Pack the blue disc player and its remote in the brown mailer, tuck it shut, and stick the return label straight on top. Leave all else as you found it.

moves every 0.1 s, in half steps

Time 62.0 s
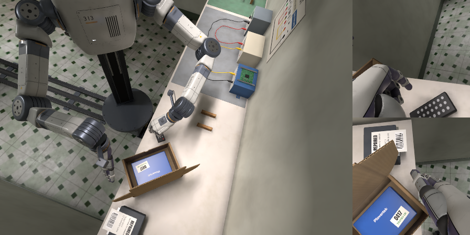C564 R470681287570570513446564445029t556604574i527644597m505653602r483645597l460623585e381660330 L500711335500600500592500538043t515493625i515414626m506456574r490460566l479461560e555654416

hold
L500500500
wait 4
L501500502
hold
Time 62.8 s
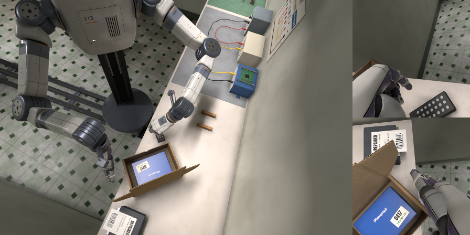C564 R470681287570570513446564445029t556604574i527644597m505653602r483645597l460623585e381660330 L500711335500600500593500537043t515493625i515414626m506456574r490460566l479461560e555654416

hold
hold
L500522500t500499500
L500544500t500494500i500505500m500500499r500500499l500500499
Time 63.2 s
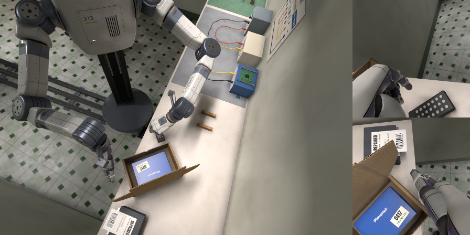C564 R470681287570570513446564445029t556604574i527644597m505653602r483645597l460623585e381660330 L500714335500600500593500537042t515492625i515414626m506456574r490460566l479461560e555654416

L498562501t500499500i500501500m500501500r501500500l500499500
L500560500t500494500i500506500m500500498r500500498l500499499
L500552500t500500499i500501500m500500501r500500501l500500501
L500538500t500494499i500507499m500500499r500500499l500500499
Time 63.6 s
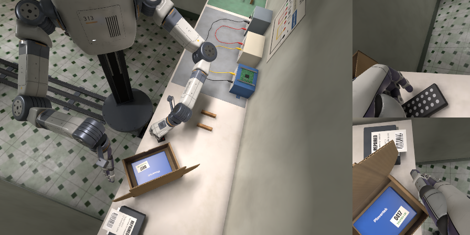C564 R471681287570570513446564445029t556604574i527644597m505653602r483645597l460623585e381660330 L500725335500600500593500537035t515488624i516419626m506457574r490460566l479461559e552659416

L498520501t500501500i500499500m500500501r500500501l500500501
hold
L500500500
Lt500495500i500505500
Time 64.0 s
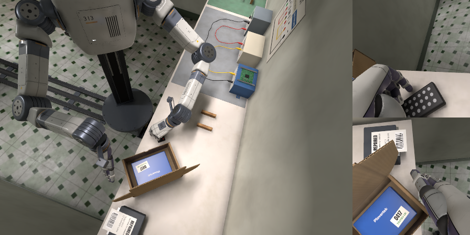C564 R471681287570570513446564445029t556604574i527644597m505653602r483645597l460623585e381660330 L500726336500600500593500537036t515488625i515418626m506457574r490460566l478461560e551661416

Lt500495500i500504500
Lt500495500i500505500
Lt500496500i500506500
Lt500496500
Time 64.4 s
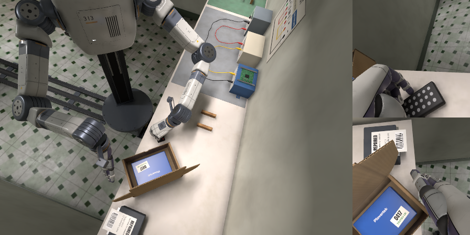C564 R471681287570570513446564445029t556604574i527644597m505653602r483645597l460623585e381660330 L500726336500600500593500537027t515483625i516425626m506457574r490460566l478461560e551661416

Lt500496500i500507500
Lt499500500i500503500
Lt500494499i500508498m500500499r500500499l500500499
Lt501487498i501513497m500500497r500500497l501500497
Lt501483497i501516496
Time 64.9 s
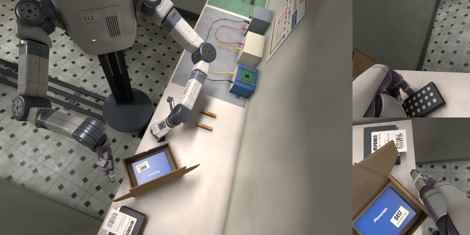C564 R470681287570570513446564445029t556604574i527644597m505653602r483645597l460623585e381660330 L500726336500600500593500537024t515482625i515429625m506457573r490460565l479461559e551661416

Li502515496m500500497r500500497l501500497
Lt501482496i502516496m500500497r500500497l501500498
Lm500500497r500500497l500500498
Lm500500497r500500497l500500498
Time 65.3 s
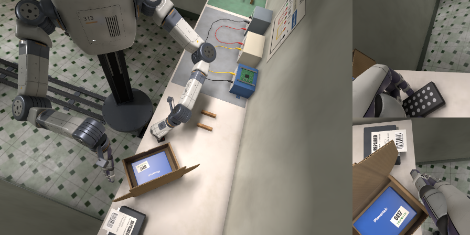C564 R470681287570570513446564445029t556604574i527644597m505653602r483645597l460623585e381660330 L500726336500600500593500537023t515480624i515429625m506457568r490460560l479460555e551661416

hold
Lt501483497m500500497r500499497l500499498
L500490500
L500470500m500500497l500499498
L502444499m500499498r499499498l500499498
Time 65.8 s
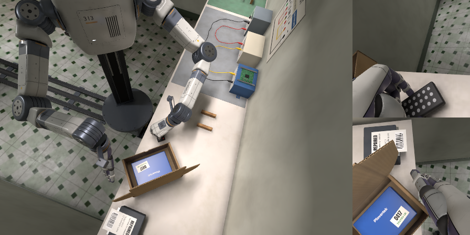C564 R471681287570570513446564445029t556604574i527644597m505653602r483645597l460623585e381660330 L500724336500600500593500537023t515481625i515429625m506456565r490459558l479459553e552660416

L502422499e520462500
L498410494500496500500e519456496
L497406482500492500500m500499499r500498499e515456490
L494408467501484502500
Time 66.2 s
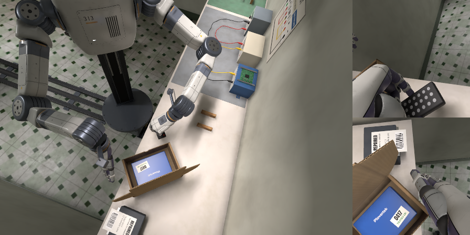C564 R471681287570570513446564445029t556604574i527644597m505653602r483645597l460623585e381660330 L500708334501600500592500540023t515481625i515429625m506455563r490458556l478459551e555652415

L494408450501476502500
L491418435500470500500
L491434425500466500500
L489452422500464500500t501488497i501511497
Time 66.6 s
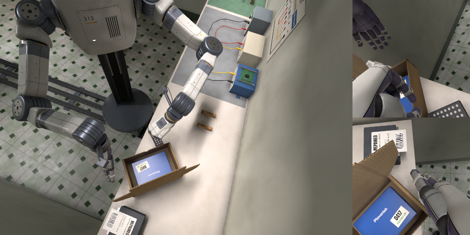C564 R470681287570570513446564445029t556604574i527644597m505653602r483645597l460623585e381660330 L498691321500600500581500559000t516465622i517444622m506455562r490457556l478459551e554646408

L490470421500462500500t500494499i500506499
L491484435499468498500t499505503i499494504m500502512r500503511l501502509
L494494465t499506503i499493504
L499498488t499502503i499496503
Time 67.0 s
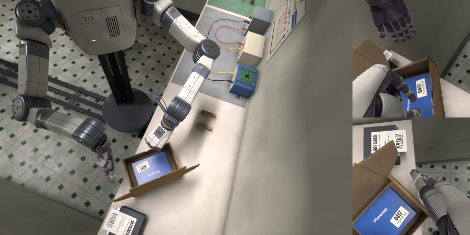C564 R470682287570570513446564445029t556604574i527644597m505653602r483645597l460623585e381660330 L497687310500600500570500572003t515467624i516441625m506457573r490460565l479461559e549643400

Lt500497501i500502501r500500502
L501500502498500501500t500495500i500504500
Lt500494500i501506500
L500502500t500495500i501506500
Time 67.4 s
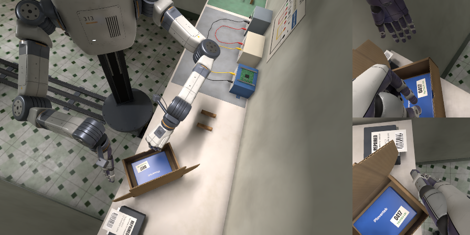C564 R471681287570570513446564445029t556604574i527644597m505653602r483645597l460623585e381660330 L497687310500600500569500572000t515461625i516445626m506457574r490460566l479461560e549643400

L498502501499502498500t500509500i499493500
L499510508496504498500t500523499i499477499
L498524518494510495500t500531499i499468499
L498542531489516491500
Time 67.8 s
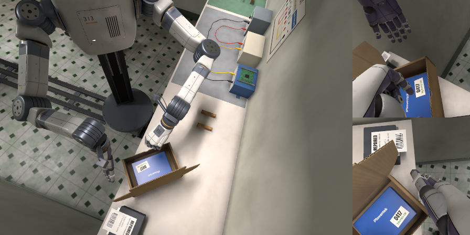C564 R470681287570570513446564445029t556604574i527644597m505653602r483645597l460623585e381660330 L497689312502600497572501570025t515481624i516425626m506457574r490460566l479461560e550644402

L496554540483522487500t500512500
L497560547480524485500
L497562547478526486500
L497562547481526487500
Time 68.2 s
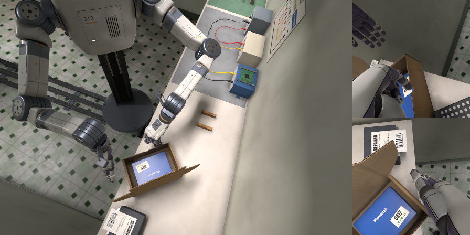C564 R470681287570570513446564445029t556604574i527644597m505653602r483645597l460623585e381660330 L496702321510598482583502556042t515493624i515414625m506457574r490460566l479461560e553650410

L497558544482524488500
L497550537485520489500
L497540530487516492500
L498528521491510494500e507504517
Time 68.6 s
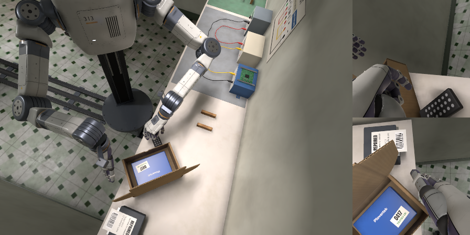C564 R471681287570570513446564445029t556604574i527644597m505653602r483645597l460623585e381660330 L496711327514595471590501544042t515493624i515414625m506457574r490460566l479461560e555654417

L499516513495506496500
L501508504
hold
L500500500500500500500
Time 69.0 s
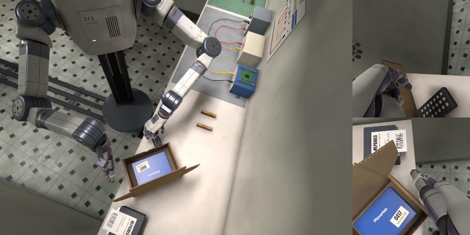C564 R470681287570570513446564445029t556604574i527644597m505653602r483645597l460623585e381660330 L496713328515594469590500543042t515493624i515414625m506457574r490460566l479461560e556654418

hold
L500500500t500499500i500501500
L502516496
L504536492t500497500i500503500
L506554488t500496500i500505500l500500499
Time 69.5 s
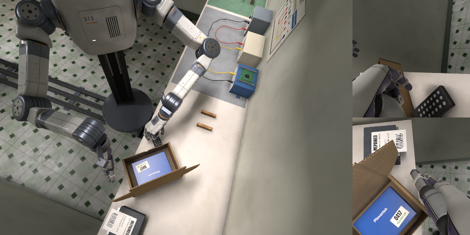C564 R470681287570570513446564445029t556604574i527644597m505653602r483645597l460623585e381660330 L496716327515594469590500543041t515492624i515415625m506457574r490460566l479461560e555656418

L506558488t500499500i500502500l500501500
L504554492t500496500i500505500
L500542497t500499500i499500500
L500528500
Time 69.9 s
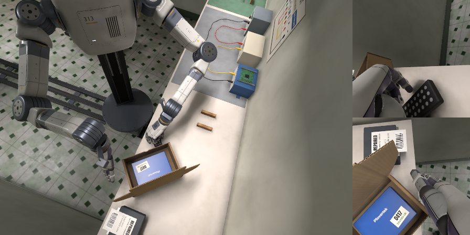C564 R471681287570570513446564445029t556604574i527644597m505653602r483645597l460623585e381660330 L497726326514594469590500543035t515488624i515420625m506457574r490460566l479461560e552660417

Li500498500
Ll500499500
Lt500498500i500503500
Lt500495500i500505500
hold
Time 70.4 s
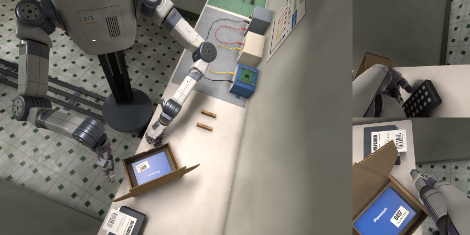C564 R470681287570570513446564445029t556604574i527644597m505653602r483645597l460623585e381660330 L497727326515594469590500543033t514487624i514421625m506457574r490460566l479461560e552661417

Lt501495500i501505500
Lt501496500i500505500
Lt501496500
Lt501496500i500505500
Li501505500
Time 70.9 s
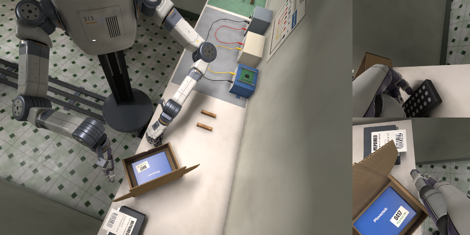C564 R470681287570570513446564445029t556604574i527644597m505653602r483645597l460623585e381660330 L497727326515594469590500543029t514484624i514424625m506457574r490460566l479461560e552661417

Lt502495500i501505500
Li501505500
Lt501501500i500505500
Lt501498500i500502500
Lt502490498i502510498m500500498r500500498l500500498
Lt503481497i503517496m500500497r500500497
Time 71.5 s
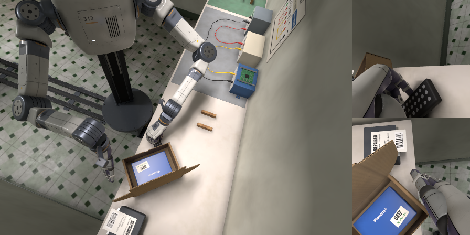C564 R470681287570570513446564445029t556604574i527644597m505653602r483645597l460623585e381660330 L497727325514594468590501543023t514481624i515428625m506457573r490460565l478461559e552661417

Lt502478495i503521494m500500497r500500497l501500497
Lm500500497r500500497
Lt502478495i503522494m500500497r500500497l501499498
Lm500500497r500500497l501500498
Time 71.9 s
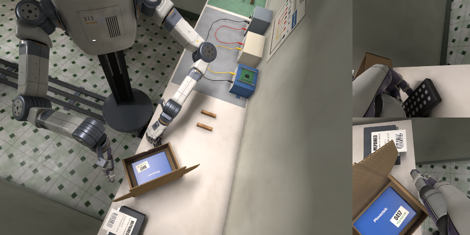C564 R470681287570570513446564445029t556604574i527644597m505653602r483645597l460623585e381660330 L497727326514594469590500543022t514480624i515428625m506457570r490460562l479460556e552661417

Lm500500497r500500497l500500498
hold
L501498502m500500497r500499497l500500498
L501480502
L502456499t503479495i503521494m500500497l500499498
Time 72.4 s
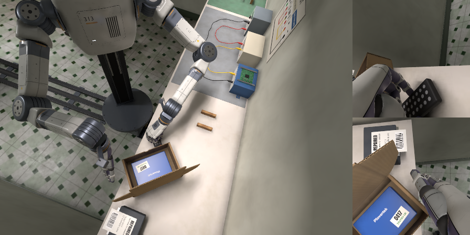C564 R471682287570570513446564445029t556604574i527644597m505653602r483645597l460623585e381660330 L497725326514594469590500543022t514480624i516429625m506457565r490459558l479460553e553660417

L500428497t502486497i501514497m500499498r500499499l500499498
L499414491t502491498i501510498
L498414470500502500500m500499499r499499499l500499499
L495428445m500499499r499499499e488466452
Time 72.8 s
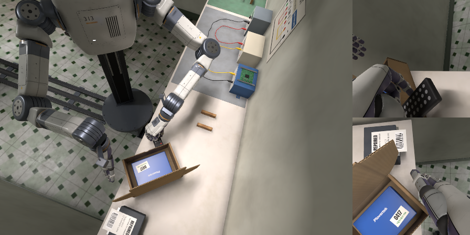C564 R471681287570570513446564445029t556604574i527644597m505653602r483645597l460623585e381660329 L497709322514594469591500542024t516481624i516429625m506456563r490458556l478459551e555654416

L491448415500502500500t500489498r499499499e470474431
L491468398500502500500r500499499
L491482391500502500500t500486498i501512498
L490484394500502500500t500489498i501510498
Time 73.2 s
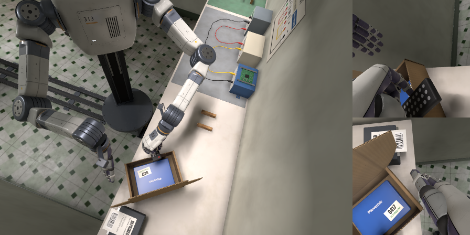C564 R471682287570570513446564445029t556604574i527644597m505653602r483645597l460623585e381660330 L495703303514594469591500541023t515480624i516428625m506455562r490457556l478458551e547651401

L491486408499502498500t500487498i501512497
L491486423499502498500t500485498i501515497
L495492445t501483497i502517496
L498494462t502482496i502518496
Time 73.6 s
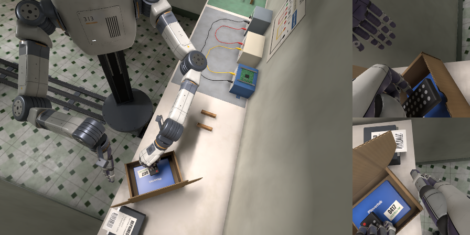C564 R470681287570570513446564445029t556604574i527644597m505653602r483645597l460623585e381660330 L494701290514594469592500540023t514480624i515428625m506455562r490457556l478458551e535650389

Lt502484497i502516497
R500500500 Lt501490498i501510498r500499500
hold
L500500500
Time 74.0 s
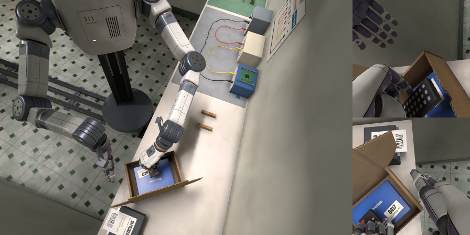C564 R471681287570570513446564445029t556604574i527644597m505653602r483645597l460623585e381660329 L494700288514594469592500540024t515480624i515428625m506455562r490457556l478458551e533649387

hold
L500500497500496500500
L499500496498490501500
L501500492498482501500
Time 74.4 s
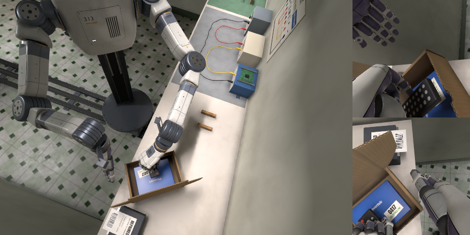C564 R470682287570570513446564445029t556604574i527644597m505653602r483645597l460623585e381660330 L494700287515594469591500542024t515481624i515428625m506455562r490457556l478458551e534649387

L503500488500472500500e502486496
L503498483500464500500
L502498482500462500500
R500500500 L502500482500462500500
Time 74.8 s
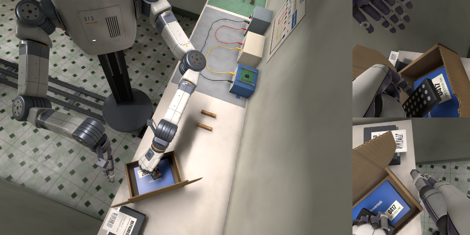C564 R470681287570570513446564445029t556604574i527644597m505653602r483645597l460623585e381660330 L495700284521594473579500561024t515481624i515428625m506455562r490457556l478458551e533647386

L504500482500460500500
L504500482500460500500
L504498482500460500500
L503500483500466500500
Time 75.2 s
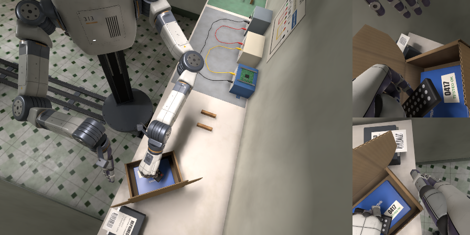C564 R471681287570570513446564445029t556604574i527644597m505653602r483645597l460623585e381660330 L496700281528594480558500582024t515481624i515428625m506455562r490457556l478458551e531646384

L502500486499472498500
L503500490499480498500
L501498494500486500500
hold
